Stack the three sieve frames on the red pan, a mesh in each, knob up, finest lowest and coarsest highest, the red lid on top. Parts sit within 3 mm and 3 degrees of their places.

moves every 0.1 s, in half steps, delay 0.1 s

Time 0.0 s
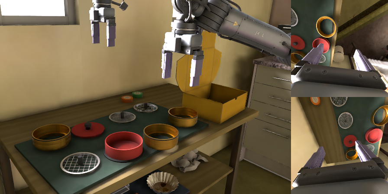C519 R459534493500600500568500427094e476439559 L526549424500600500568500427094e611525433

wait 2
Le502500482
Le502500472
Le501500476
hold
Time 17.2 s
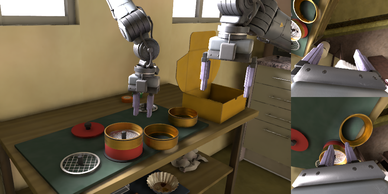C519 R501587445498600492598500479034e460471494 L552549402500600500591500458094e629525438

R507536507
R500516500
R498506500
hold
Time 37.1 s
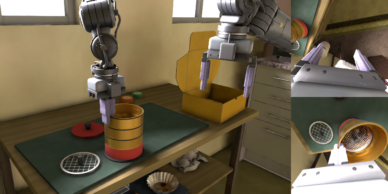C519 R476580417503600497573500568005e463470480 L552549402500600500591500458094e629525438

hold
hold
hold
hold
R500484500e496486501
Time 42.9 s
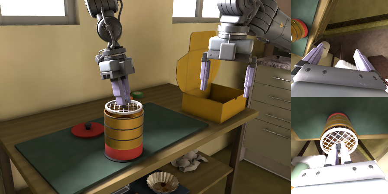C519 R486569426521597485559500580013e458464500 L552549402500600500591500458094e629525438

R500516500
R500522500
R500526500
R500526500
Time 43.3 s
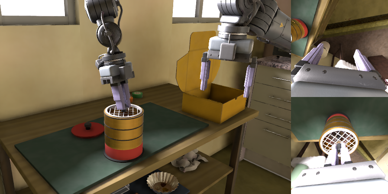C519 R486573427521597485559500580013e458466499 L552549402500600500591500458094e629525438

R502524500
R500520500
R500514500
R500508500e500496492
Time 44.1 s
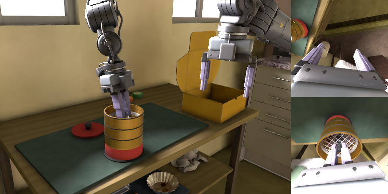C519 R486579426521597485559500580023e459468496 L552549402500600500591500458094e629526438

R500500500
hold
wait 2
R500482500
R500464500500500500514
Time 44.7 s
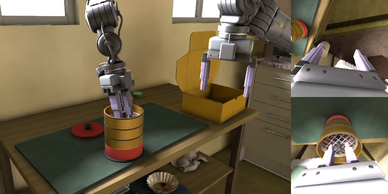C519 R486579427521597485559500580033e459468496 L552549402500600500591500458094e629526438

R496452501
R490448508
R470462527502502502500
R448482545505506505500
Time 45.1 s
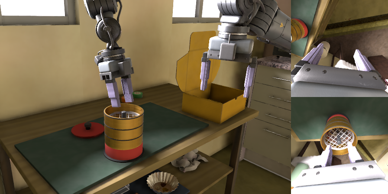C519 R485568428521597485560500580047e457464500 L552549402500600500591500458094e629526438

R431506559505506505500
R423524568505506507500
R420538571507506507500
R423546566507506507500
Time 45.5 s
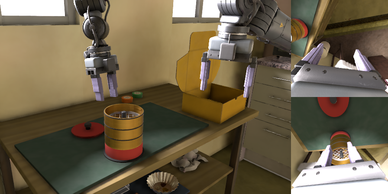C519 R469570441515598488563500577047e457461510 L552549402500600500591500458094e629526438

R428556561505506507500
R433566558505506505500e502512498
R446572546503506505500e503518486
R461572531501504504500
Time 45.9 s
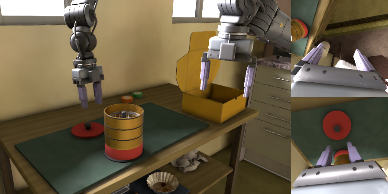C519 R454584455511599491567499574047e457462513 L552549402500600500591500458094e629525438

R480558520
R492536509
R498516500
hold
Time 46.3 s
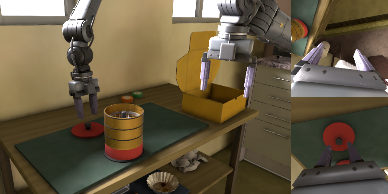C519 R450595458509599492568500574047e458467510 L552549402500600500591500458094e629525438

R500500500
hold
R500502500
R500512500
R502524500
R502536500
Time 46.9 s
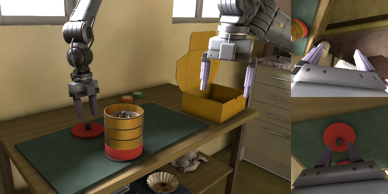C519 R449596458509599492568500574047e459469509 L552549402500600500591500458094e629525438

R500542500500500500460
R500534500500500500460
R500522500500500502460
R498512500
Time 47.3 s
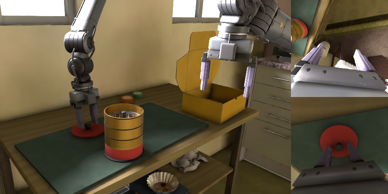C519 R450604458510599492568500574047e460474505 L552549402500600500591500458094e629525438

R500504500500500500463
hold
hold
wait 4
R500486498
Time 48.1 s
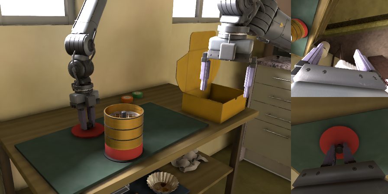C519 R450605458509599492568500574025e461475504 L552549402500600500591500458094e629525438

R500468498
R500440498
R505416497
R512406490
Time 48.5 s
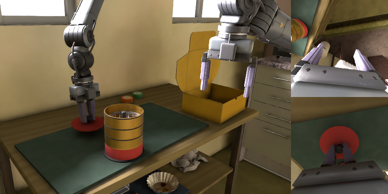C519 R450596458509599491568500574025e459470508 L552549402500600500591500458094e629525438

R520404482
R530408473
R537414467
R547424459
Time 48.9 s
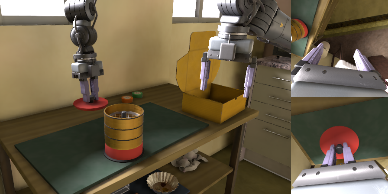C519 R455575453508599491568501574025e457460516 L552549402500600500591500458094e629525438

R555436450e495486483
R563450443e495492466
R570462439
R574480436
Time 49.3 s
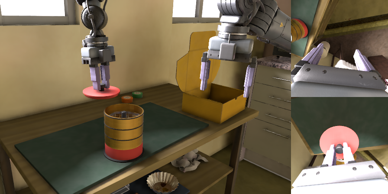C519 R468562442509599492568500574025e457457513 L552549402500600500591500458094e629525438

R574496436
R566516444
R552528454
R532530472
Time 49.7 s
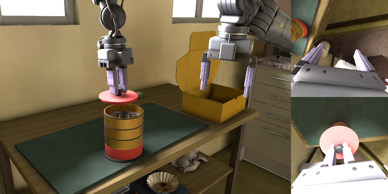C519 R483563429509599492568500574025e457461500 L552549402500600500591500458094e629525438

R513524488
R504514499
hold
hold
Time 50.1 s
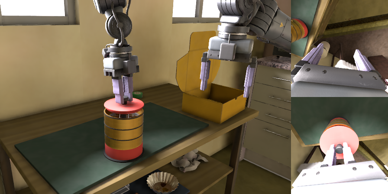C519 R486567426509599492568500574025e458465494 L552549402500600500591500458094e629525438

R498498500
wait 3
R498498498
hold
hold
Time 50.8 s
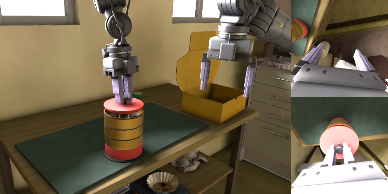C519 R486567426509599492568500574025e458465494 L552549402500600500591500458094e629525438

hold
R500506502
R500510502
R502514502e501502494
R500516502e502502492
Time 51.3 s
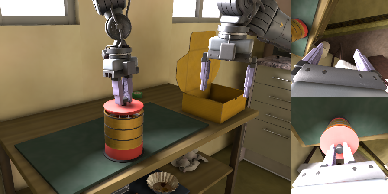C519 R486568426509599492568500574025e458465494 L552549402500600500591500458094e629525438

R500514500e501502494
R500512500
R500510500
R500506500500500500519
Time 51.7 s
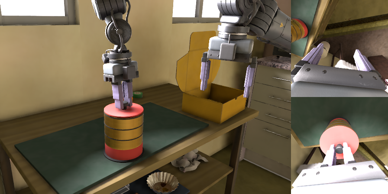C519 R486571426509599492568500574025e459466493 L552549402500600500591500458094e629525438

R500502500
hold
hold
hold
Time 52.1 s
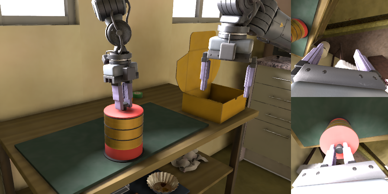C519 R486572426509599492568500574031e459466493 L552549402500600500591500458094e629525438

hold
hold
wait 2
R502490500
R505476503
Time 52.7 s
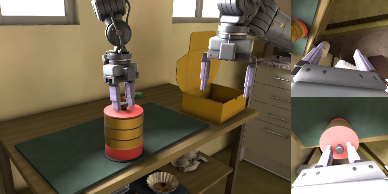C519 R486572426509599492568500574044e459466493 L552549402500600500591500458094e629525438

R509456504
R513442507
R515438507
R513444507
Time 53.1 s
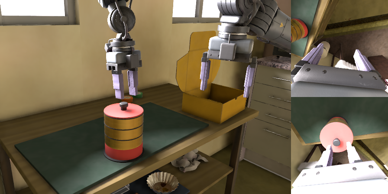C519 R489561427509599491568500574044e458463495 L552549402500600500591500458094e629525438

R509460506
R507474504
R504488503
hold
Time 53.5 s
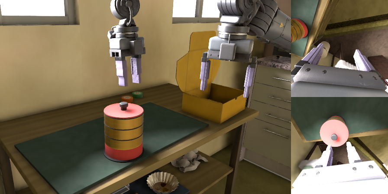C519 R491553429509599491568500574044e457459497 L552549402500600500591500458094e629525438

hold
hold
hold
hold
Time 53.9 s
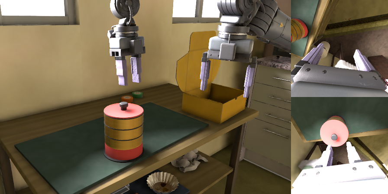C519 R490553429509599492568500574044e457459497 L552549402500600500591500458094e629525438

hold
hold
hold
hold
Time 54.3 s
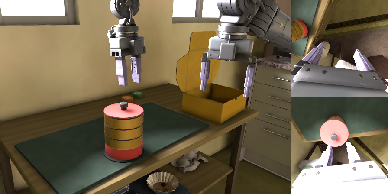C519 R490553429509599492568500574044e457459497 L552549402500600500591500458094e629525438

done
